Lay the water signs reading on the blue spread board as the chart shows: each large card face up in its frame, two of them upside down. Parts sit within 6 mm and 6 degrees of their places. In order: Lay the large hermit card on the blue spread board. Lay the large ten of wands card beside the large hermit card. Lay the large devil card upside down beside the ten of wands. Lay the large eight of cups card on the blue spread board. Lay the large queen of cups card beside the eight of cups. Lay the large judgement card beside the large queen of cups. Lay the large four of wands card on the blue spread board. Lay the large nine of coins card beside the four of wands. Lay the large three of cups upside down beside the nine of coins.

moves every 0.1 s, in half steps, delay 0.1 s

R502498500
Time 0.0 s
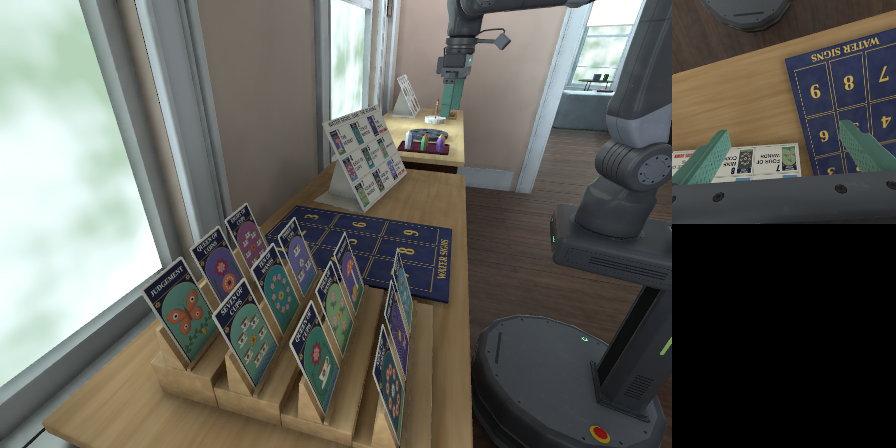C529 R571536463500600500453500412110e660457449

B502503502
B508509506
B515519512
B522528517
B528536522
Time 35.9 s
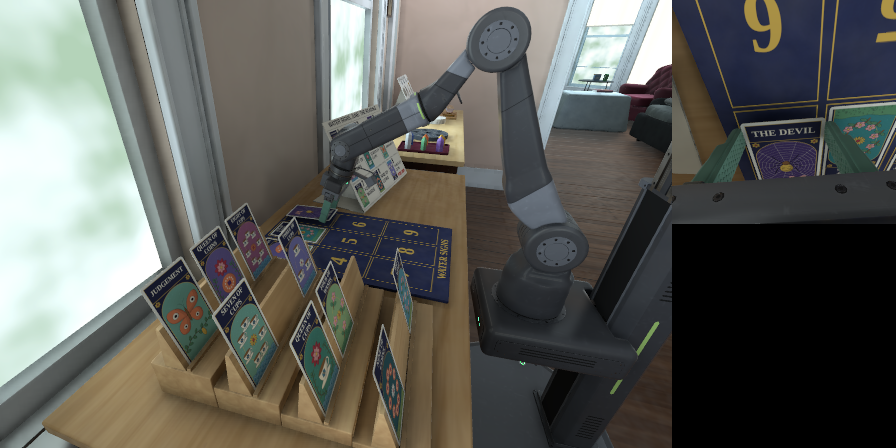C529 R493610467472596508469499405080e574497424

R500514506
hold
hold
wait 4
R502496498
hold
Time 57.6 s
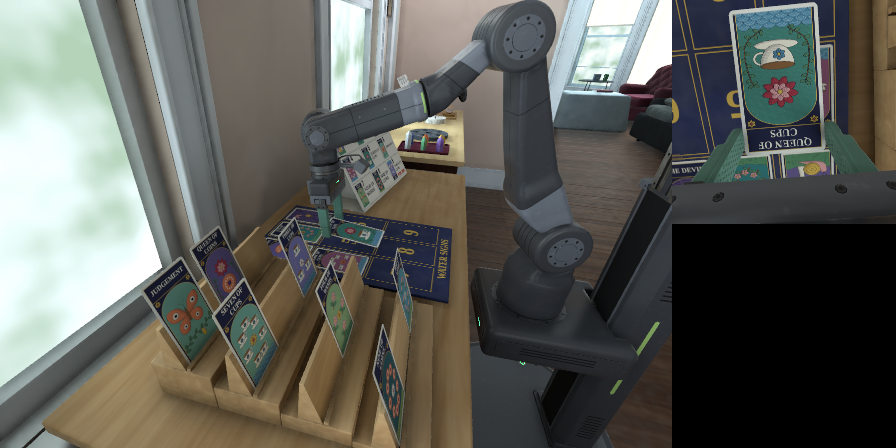C529 R499597425513599495468500405080e573496409

R497552566499500492500
R500548554
R499542540
R500532526
R501524514
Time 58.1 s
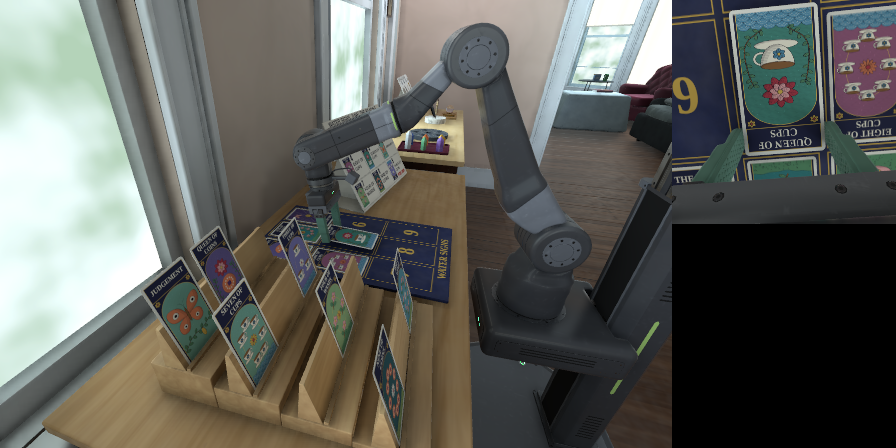C529 R498610440518598494468500405080e562503417

R502512504
hold
hold
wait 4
R500498498
hold
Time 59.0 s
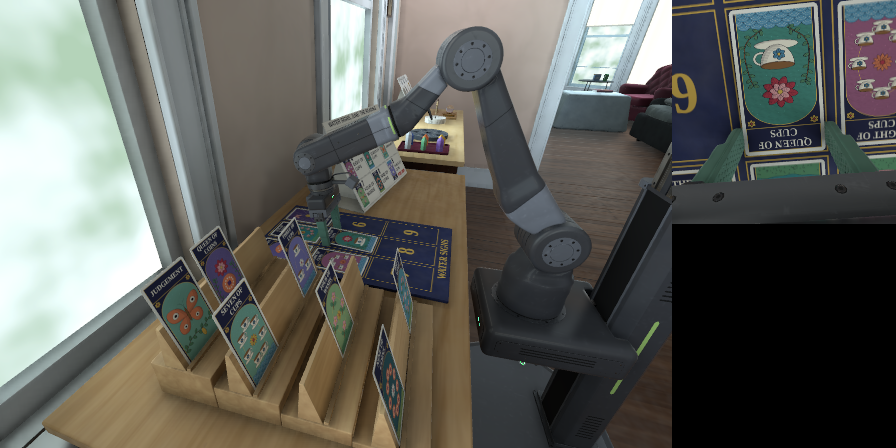C529 R498613441518598495468500405080e560504418

hold
hold
R502500500500500500507
hold
hold
hold
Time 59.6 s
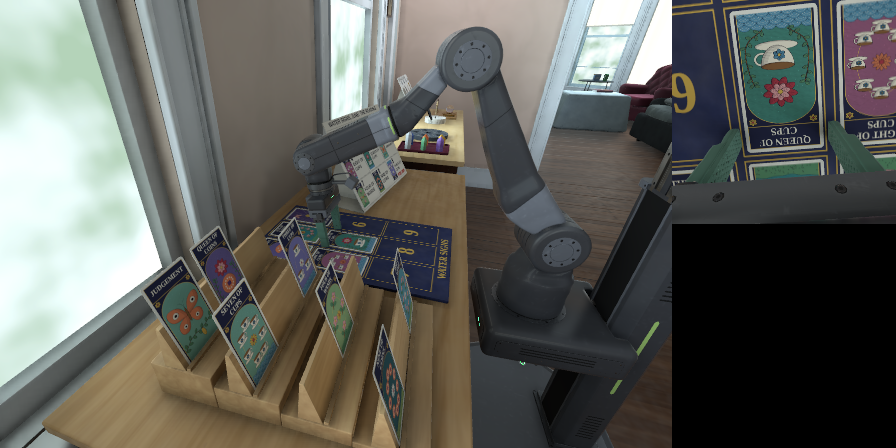C529 R497613441518598495468500405087e560504418

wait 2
R496480494
R489460485
R475444466502500506500
R462436447503500510500
R453434432505498516500
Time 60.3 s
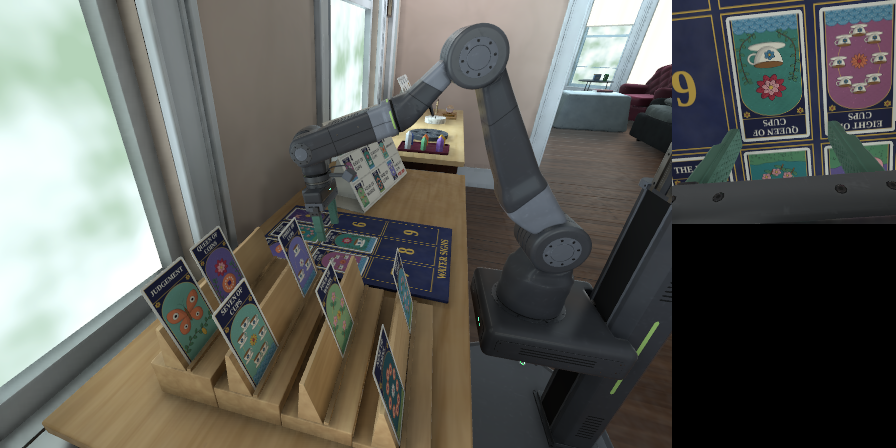C529 R494605438516599495468500405087e562503416

R450438426506498523500
R450440420508498529500
R452444418508498531500
R452448414508498533500
R452450414508498533500
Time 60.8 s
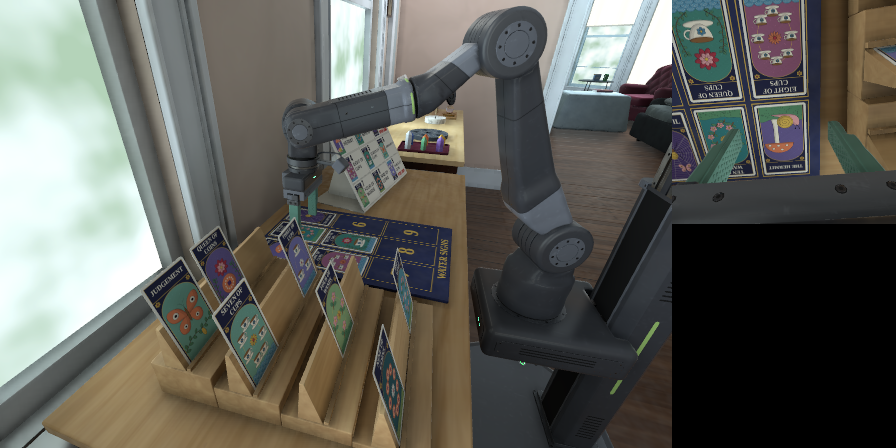C529 R481589417495600502470500405087e570498406

R455452410508498531500
R455456410508498531500
R457456408508498531500
R459458407508498531500
R461460405508498531500
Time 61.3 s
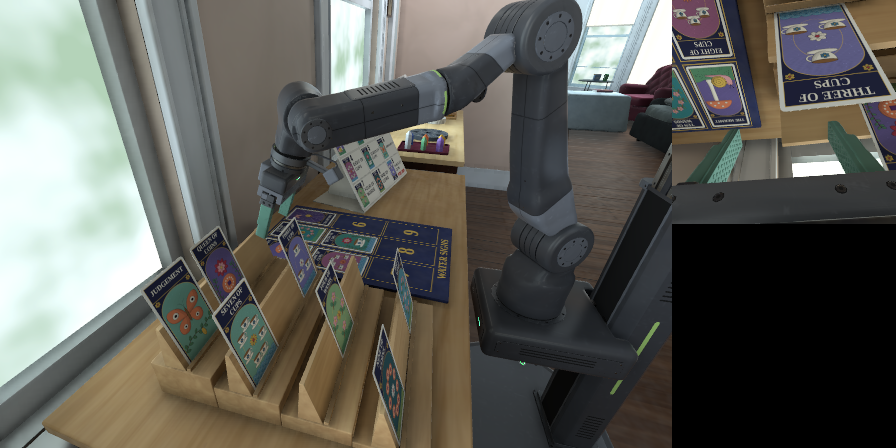C529 R467576392467594509471499404087e575496396

R461462403510498533500
R463466403510498533500
R467470403508498533500
R469472405509498535500
R471476408509498537500
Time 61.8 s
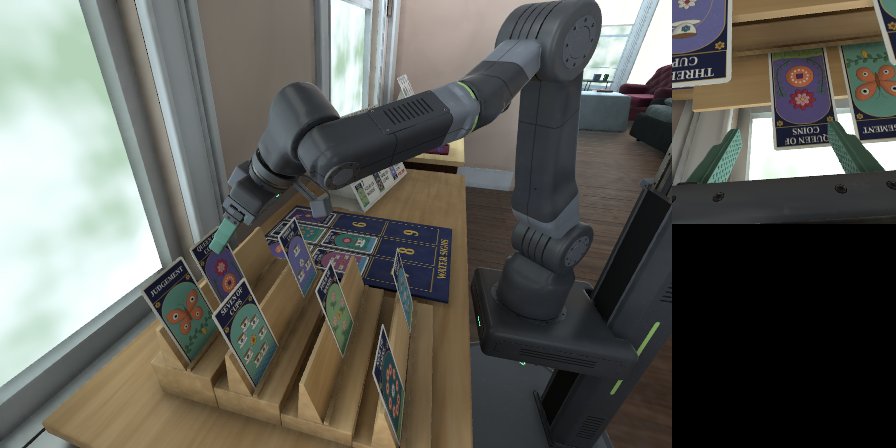C529 R456567366441579517473500404087e575498385

R473482408509498537500
R477486414510498533500
R481496432506498525500
R487506457503498516500
R493504481501498510500
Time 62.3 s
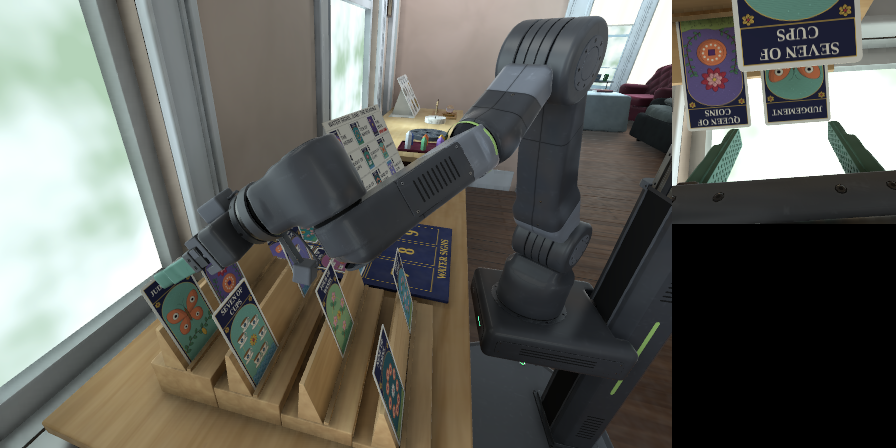C529 R449563342420557522474500403087e571504373

hold
R502498502
hold
hold
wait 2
R504498504
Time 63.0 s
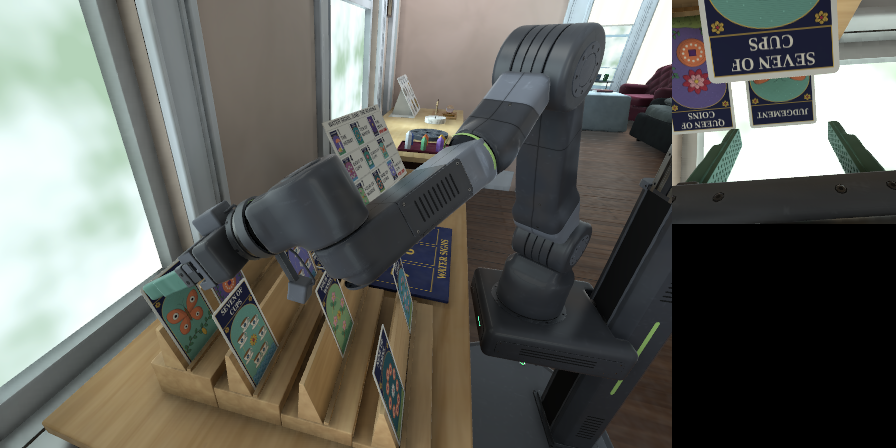C529 R448564339418553521475500403087e570505372

hold
hold
hold
R492508503
R481520507
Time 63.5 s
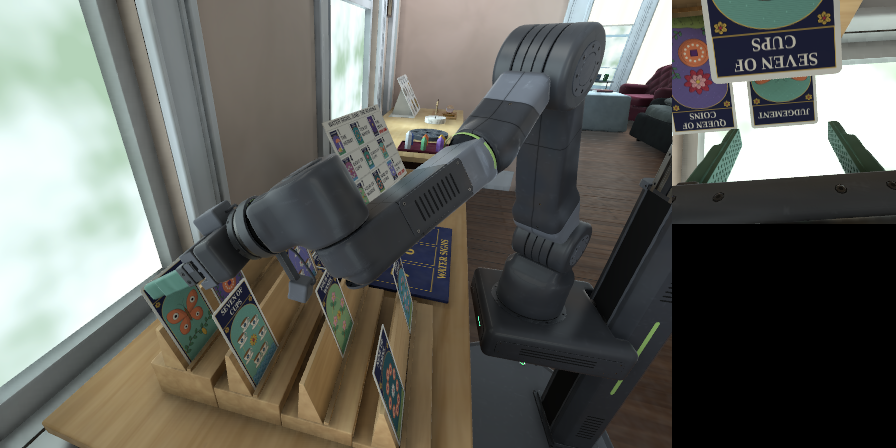C529 R448564339418553521475500403087e570505372

R475526508502502500500
R477524508
R483518507
R492512505
R498504502
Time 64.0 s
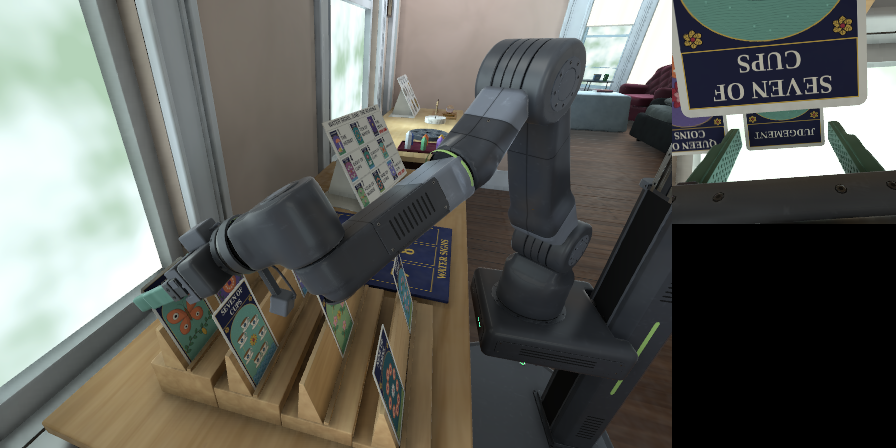C529 R442570341418553523474501403087e565509371

hold
hold
R502498502500500500497
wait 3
R502498500500500500497
R502498500500500500497
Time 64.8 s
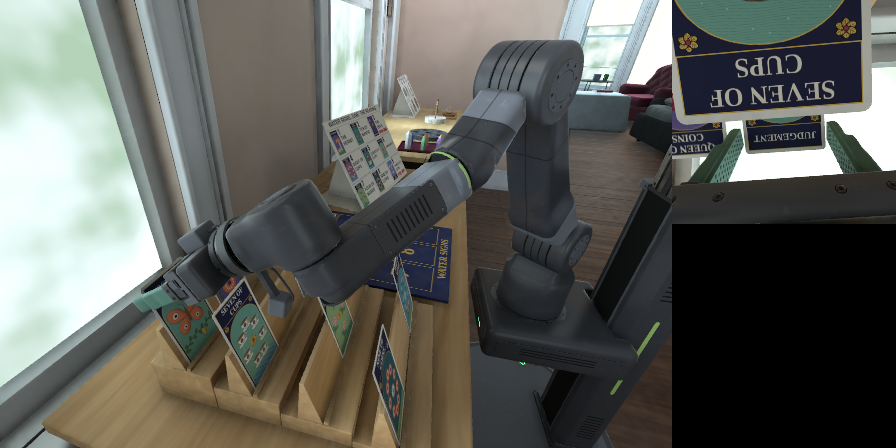C529 R442571341418553522474501403084e564510371

hold
R504496502498500500497
hold
R502498502500500500497
hold
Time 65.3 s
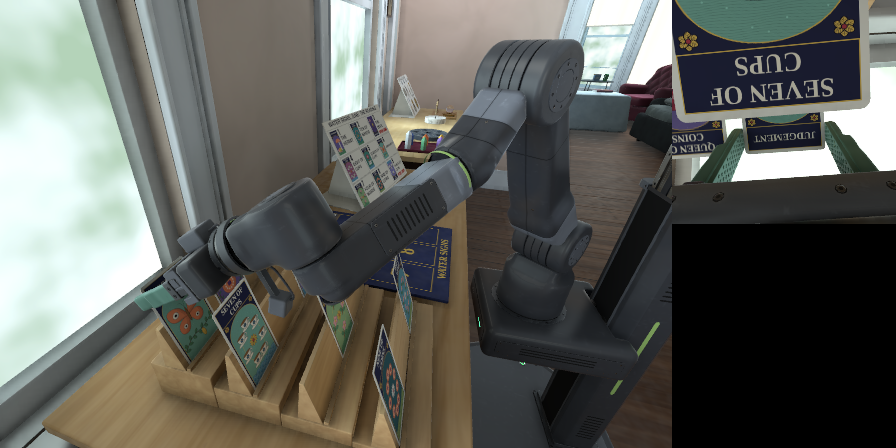C529 R442571341418553522474500403080e564509371

hold
hold
R502476502
R502450504
R503424510
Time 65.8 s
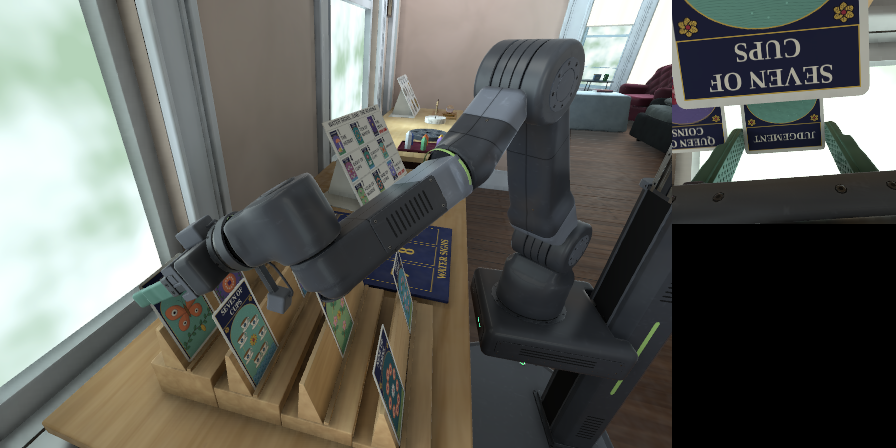C529 R441568341418553522474501403080e564509371

R508408521498500496500
R517406535497502490500
R528414550495502484500
R539438567492502475500
R548460578490502469500
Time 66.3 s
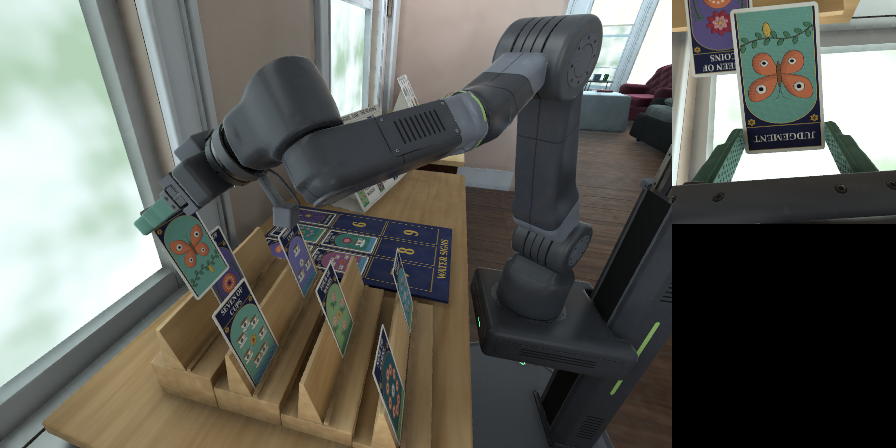C529 R446546350424561521473500404080e571503376

R552482584490502467500
R553500590491502465500
R555516594491502465500
R557524595490502467500
R555532594490502469500
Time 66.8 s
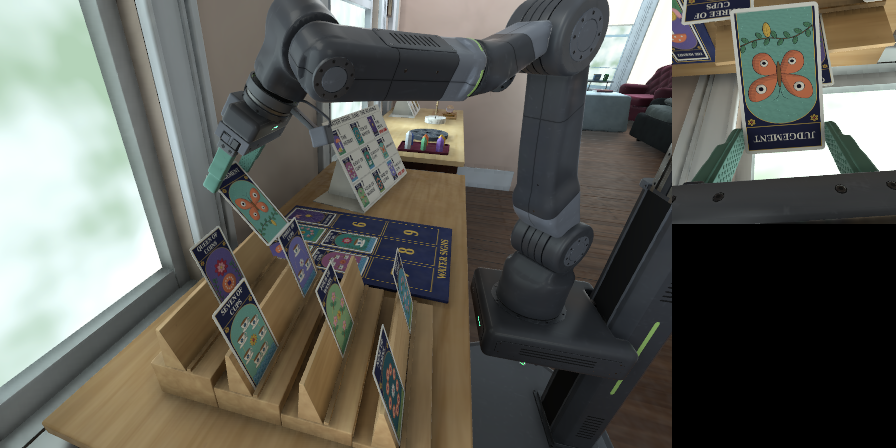C529 R460545374447583515472499404080e579496389

R553536594492502471500
R553542594492502473500
R553546592492502473500
R551548592494502473500
R547552592494502473500
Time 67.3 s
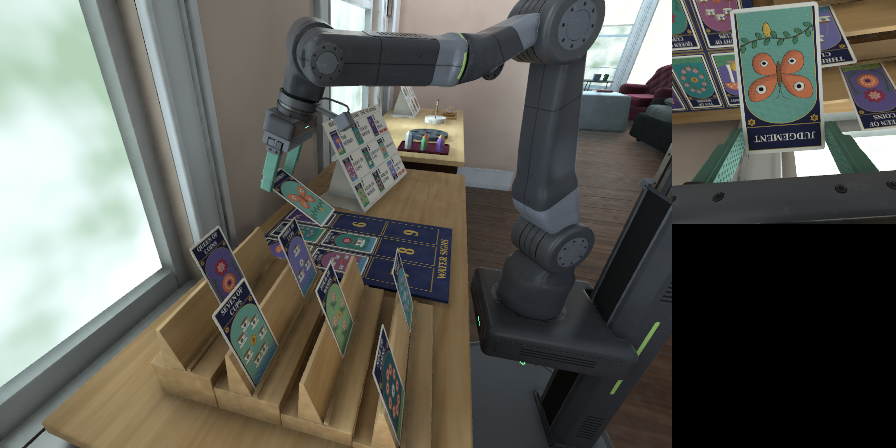C529 R474556399470595508471499404080e583492399

R547554590494502475500
R545556590494502475500
R545556588494502475500
R542556583494502475500
R535548569496500480500
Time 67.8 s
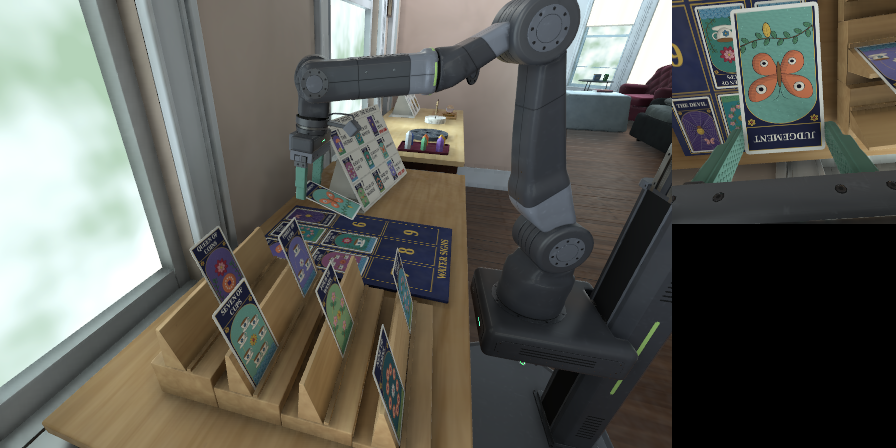C529 R486572423493600501469499405080e580493407

R526536552497500486500
R516518527
R507504509500500498500
hold
hold
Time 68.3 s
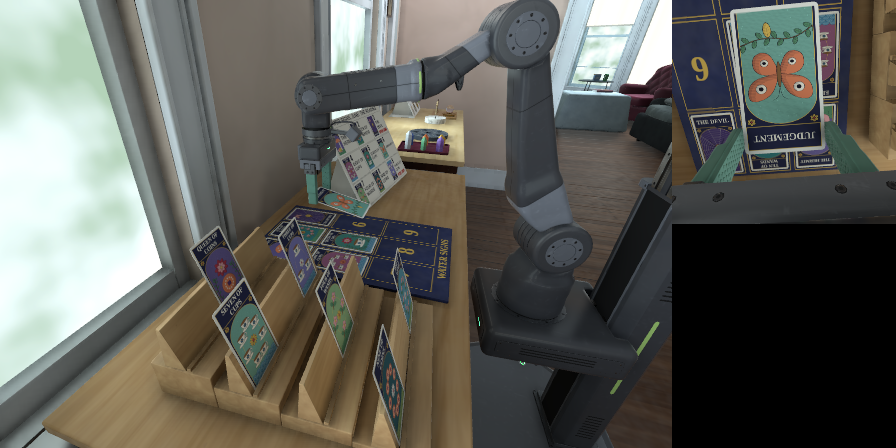C529 R491579433502600499469500405080e576495412

hold
hold
R502498498
hold
R502498498
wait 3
R511512517498500496500
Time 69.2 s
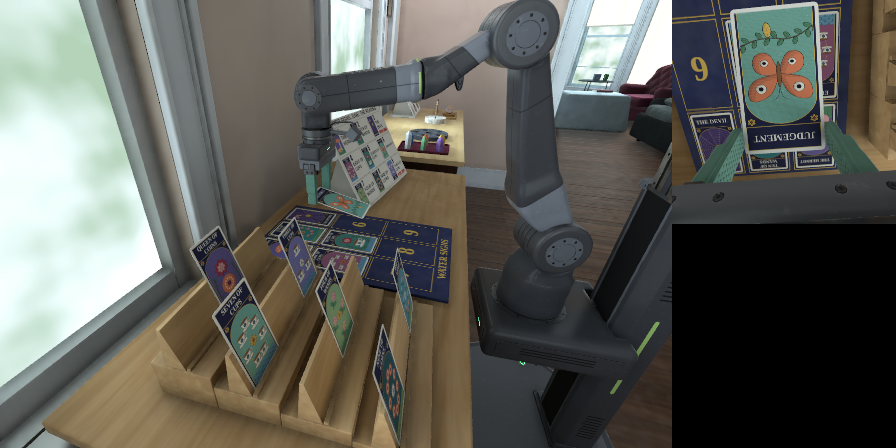C529 R490579432502600499469500405080e576495412

R519530538497500490500
R528546558495502486500
R533556571495502486500
R534562575495500486500
R535564573497500488500
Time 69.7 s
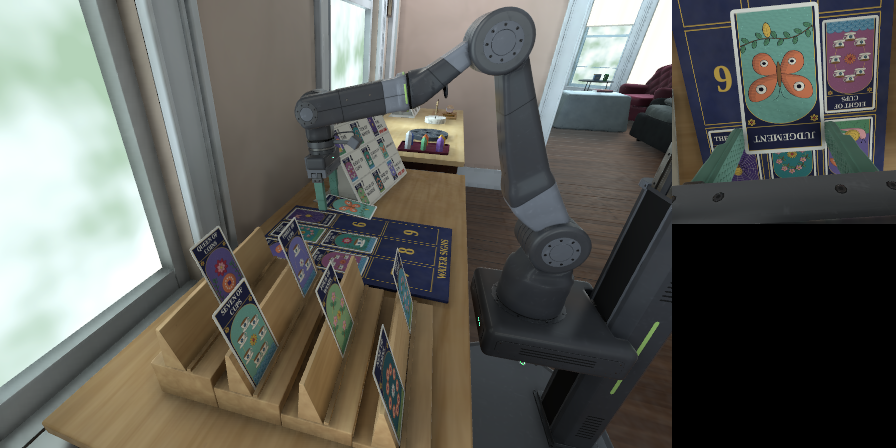C529 R497590446512599495469499405080e571498417

R533566569499500492500
R529564562498500494500
R522560550
R517552537
R510538523
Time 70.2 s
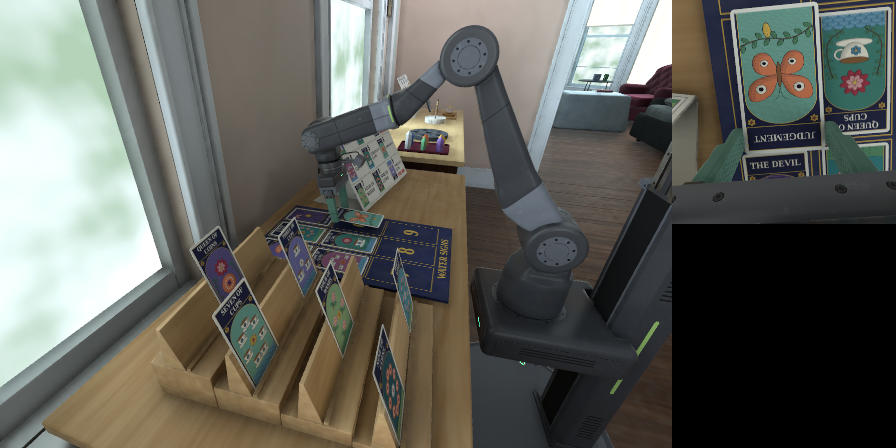C529 R504608462519598493468499405080e563503427

R507528511
R504514502
hold
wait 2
R500498500500500500507
hold
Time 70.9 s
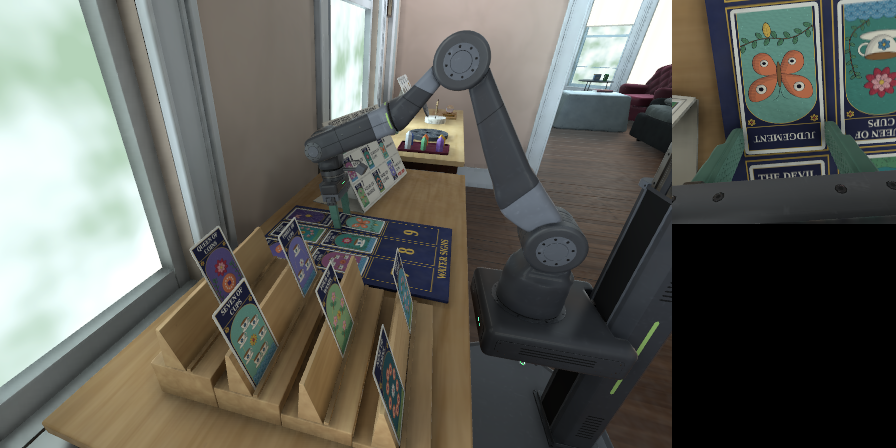C529 R505613465519598493469500405080e561505429

hold
hold
hold
hold
R503480490
R504462478502500502500
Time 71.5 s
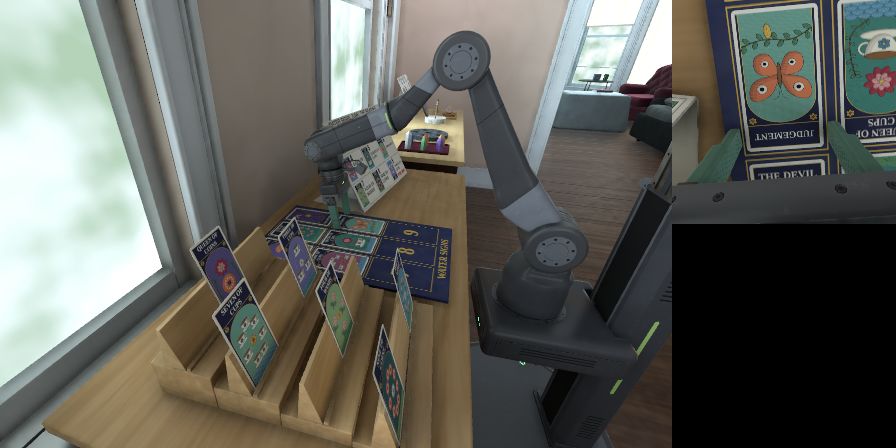C529 R505613465519598493469500405087e561505429

R503446456503498510500
R505440432505498516500
R506440416506500523500
R505446408508500527500
R505450404508498531500
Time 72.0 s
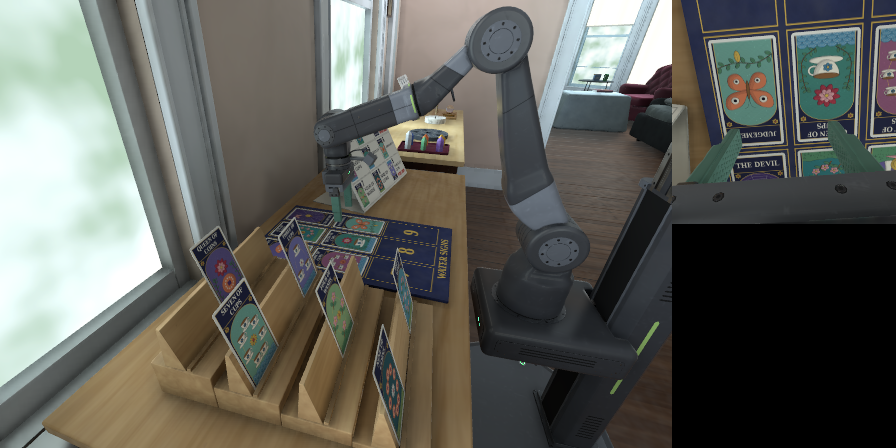C529 R505599451508600497469500405087e575496419

R503454402508498531500
R504456400508498531500
R504458398508498531500
R504460398508498531500
R502464396508498529500
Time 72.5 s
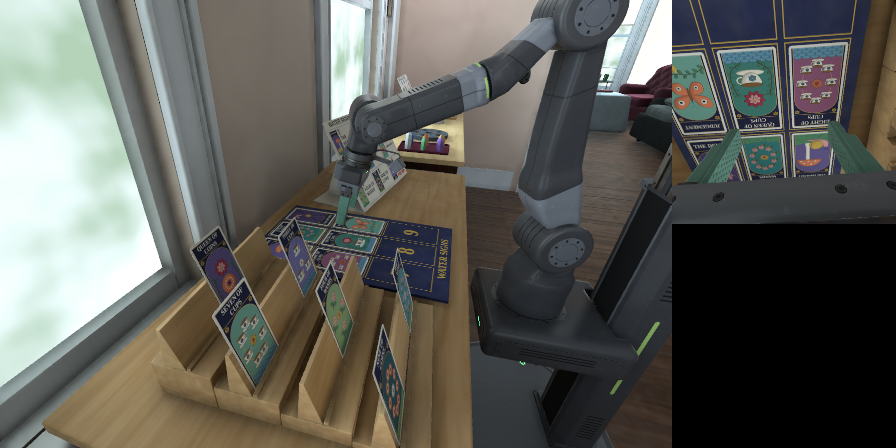C529 R506587424479598506471499404087e600487408

R500466394508498529500
R500466394508500529500
R500468396508500529500
R498472396508498531500
R498474394508496533500
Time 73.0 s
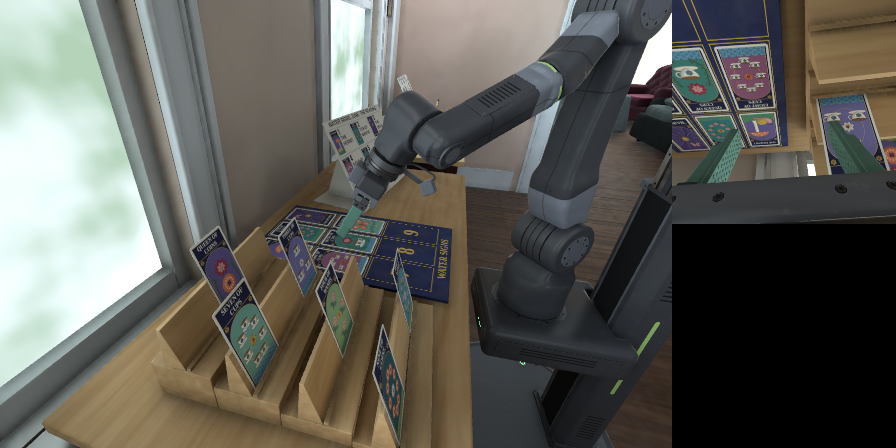C529 R506577395454588514471500404087e613486406

R498476394508498533500
R496480397508498533500
R492484399510498533500
R492490401510498533500
R489496407510498533500
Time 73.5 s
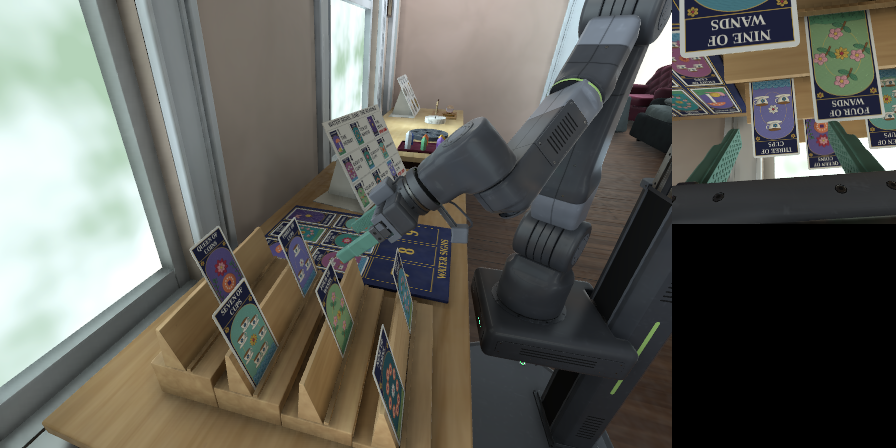C529 R505571366430568520473500404087e610486400

R487506433506498525500
R487514459503498514500
R493510483
hold
R500498502
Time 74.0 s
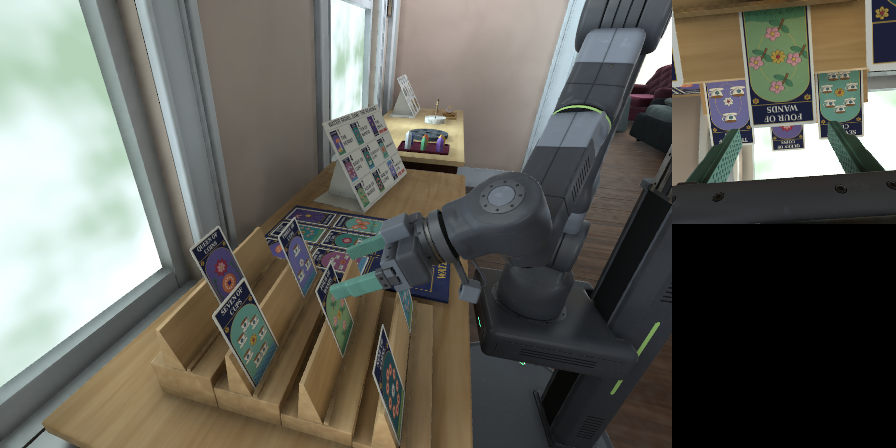C529 R503573349418553522474500403087e602489389

hold
hold
hold
R500500504
R500500506
hold
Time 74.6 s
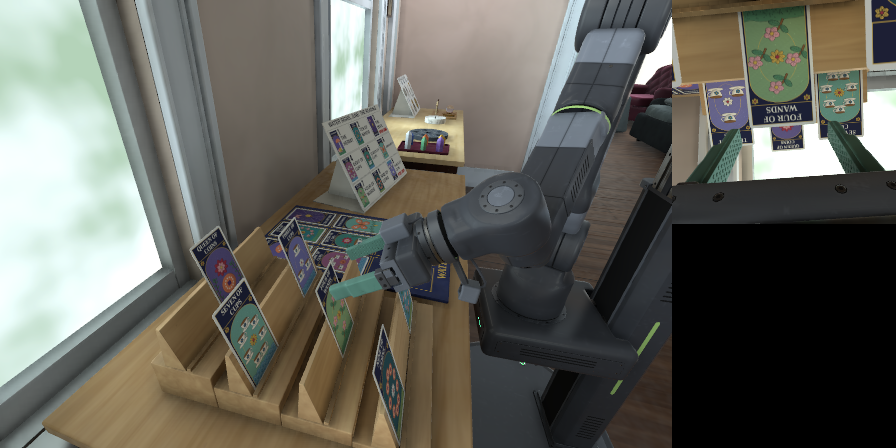C529 R503573350418553522475500403087e602489389

hold
hold
R492510503
R481522507
R475526508
R477524508
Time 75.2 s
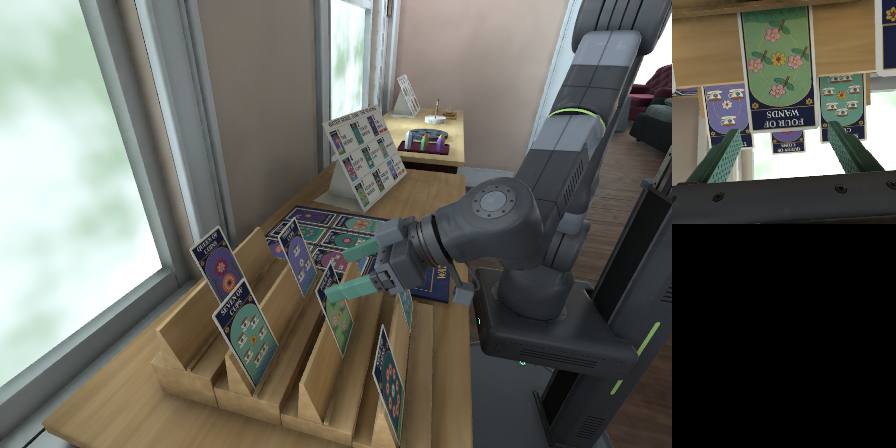C529 R501575350418553522474500403087e600489388

R483520507500500502500
R490514505
R494506504
hold
R502498502
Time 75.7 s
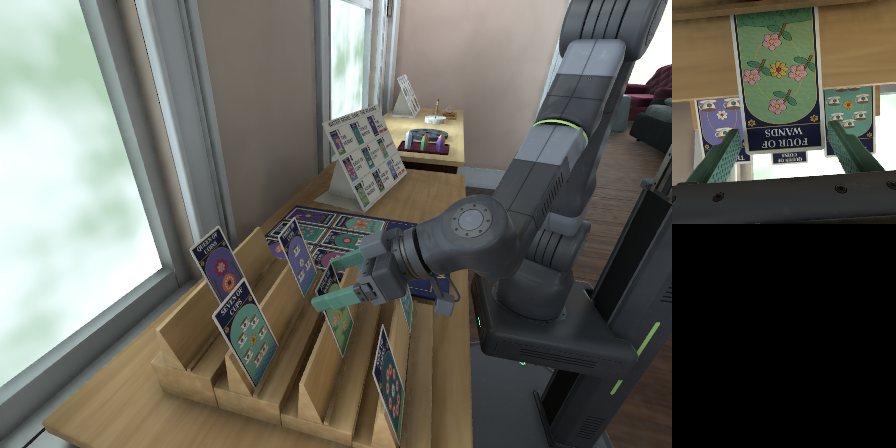C529 R496580352418552522474500403087e595491385

R502498502500500500497
hold
hold
R502498502500500500497
hold
R502500502500500500497
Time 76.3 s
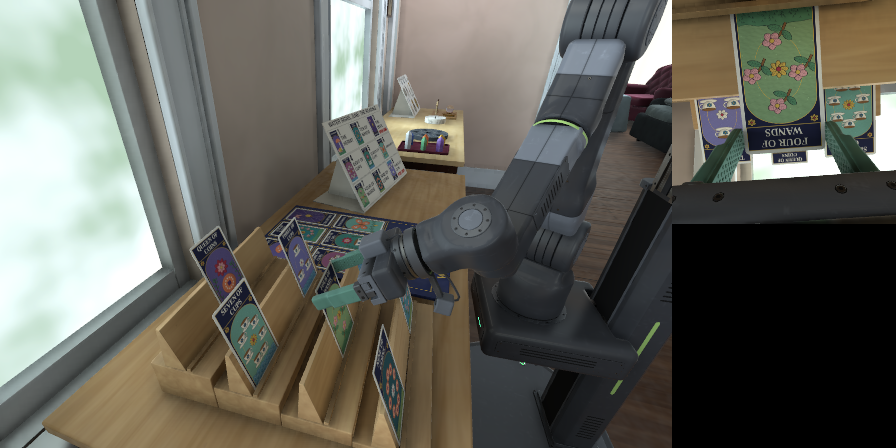C529 R496580352418552522474500403081e596491385

hold
R500500500500500500497
hold
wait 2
R500478504
R499456508
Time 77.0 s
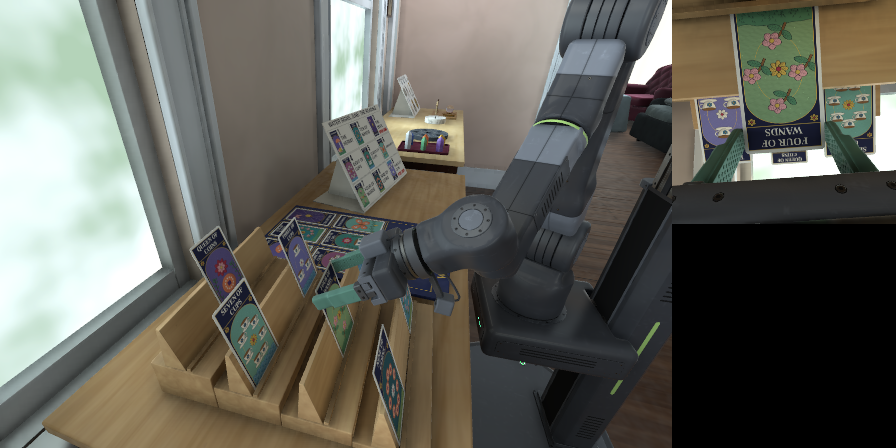C529 R496580352418552522474501403080e595491385

R501430518498500496500
R504418532497502490500
R508418549493502481500
R514432557492502471500
R517450562491502465500
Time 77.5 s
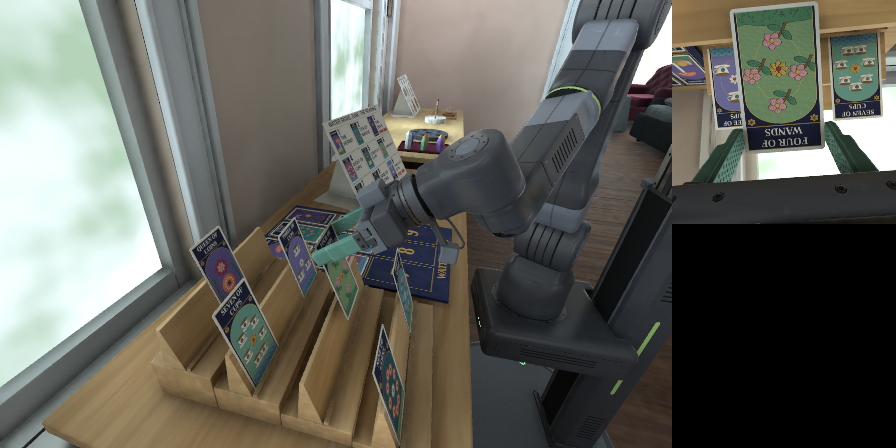C529 R497563358422559521474500403080e606487396

R519470560489502463500
R523484560489504463500
R527494562489504461500
R529506562489502461500
R529514562491502461500
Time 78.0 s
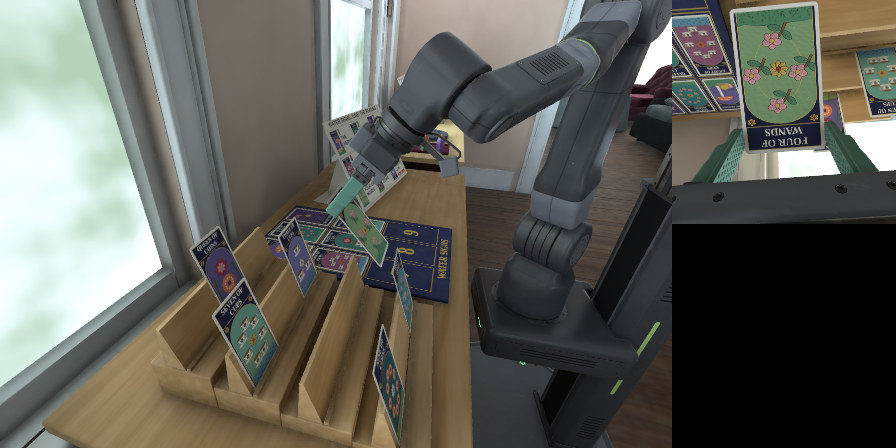C529 R503555374447584514472499404080e614486404

R531524561491502463500
R534534559489502463500
R534542557489502461500
R534550553491504461500
R534560549491504463500
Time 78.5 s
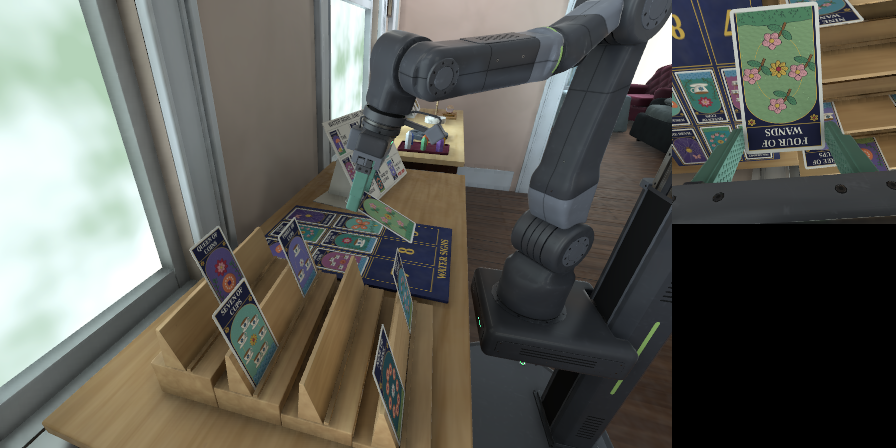C529 R511562390480598505471499404080e611486405

R533566545491502465500
R527560536492502471500
R522550526494502477500
R513528513
hold
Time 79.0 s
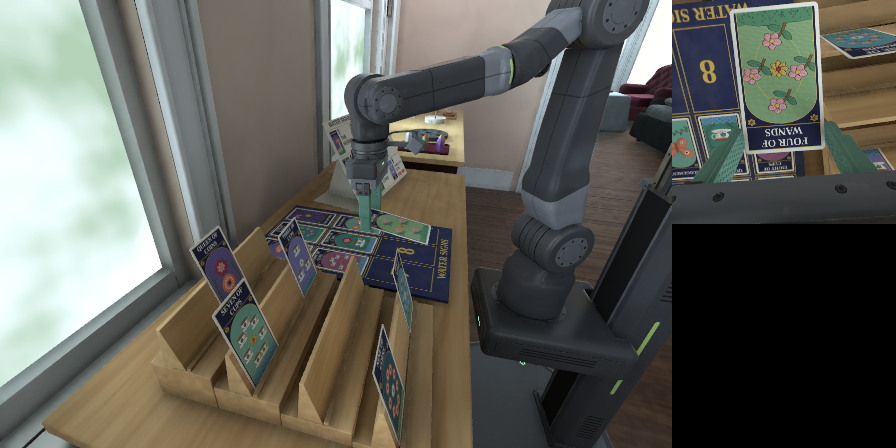C529 R519578401509600496468499405080e601487405

R502498500
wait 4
R502500500
hold
hold
hold
R508518507498498496500
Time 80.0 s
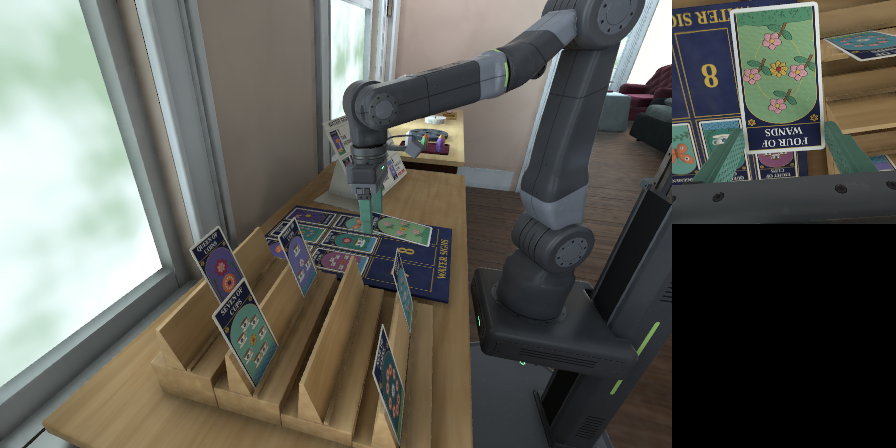C529 R520580401510599496468500405080e600487405

R513540513497498490500
R517562517497500488500
R521580520499500490500
R519586517498500494500
R515582513
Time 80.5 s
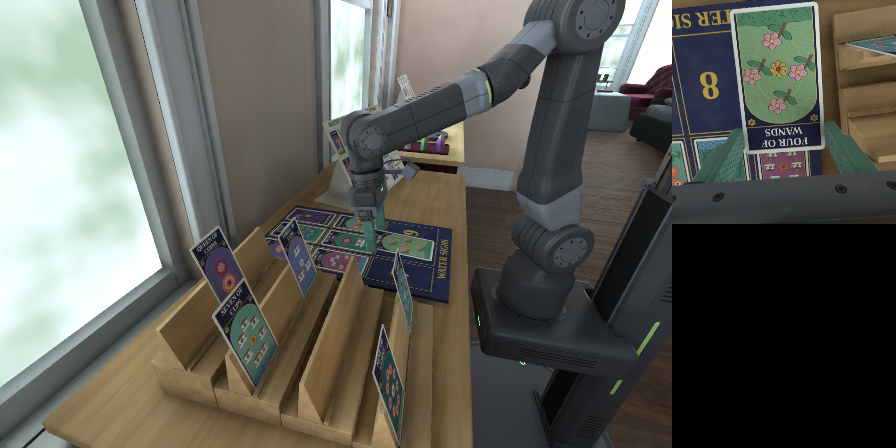C529 R523595405518598494469500405080e593489405

R509570509500498500500
R508558505
R504542502
R502528502
R502514500
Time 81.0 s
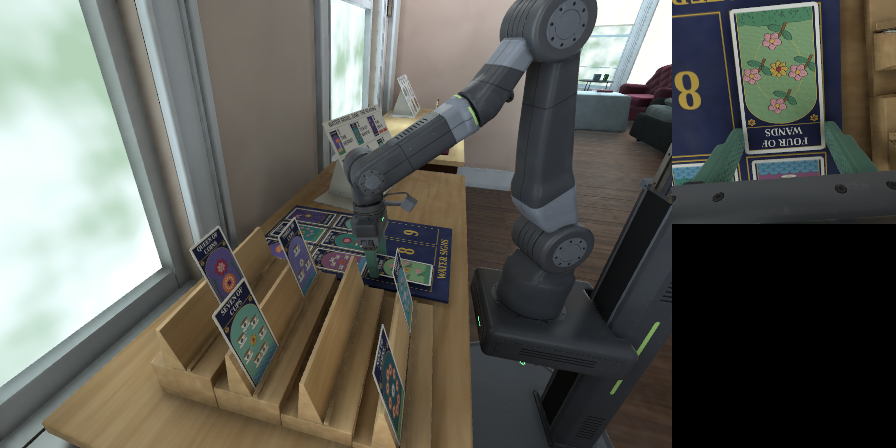C529 R525611407519598494470500405080e583492404

hold
hold
hold
R500498502500500500507
hold
hold
